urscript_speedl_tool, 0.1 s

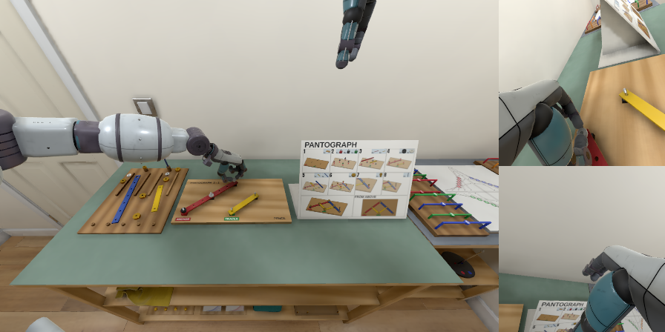R 208 42 433, 0 100 0, 45 0 89, 119, tips 21 -14 152, 30 130 154, 6 130 155. L -69 524 545, 5 100 -5, -86 2 -51, 4, tips 24 -40 133, 27 -73 135, 9 -55 84. Base. Camera 570, 0 63 77, 100 0 0

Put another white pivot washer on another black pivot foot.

speedl(in_tool([0.000, 0.000, 0.000, 0.00, 0.00, 0.00]), a=5) # right
rq_move(0) # right
set_thumb([0.000, 0.000, 0.000]) # right
set_index([0.000, 0.000, 0.000]) # right
set_middle([0.000, 0.000, 0.000]) # right
speedl(in_tool([-0.003, 0.002, 0.049, 0.00, 0.00, 0.00]), a=5) # left
rq_move(254) # left
set_thumb([0.000, 0.000, 0.000]) # left
set_index([0.000, 0.000, 0.000]) # left
set_middle([0.000, 0.000, 0.000]) # left
set_base([0.000, 0.000, 0.00])
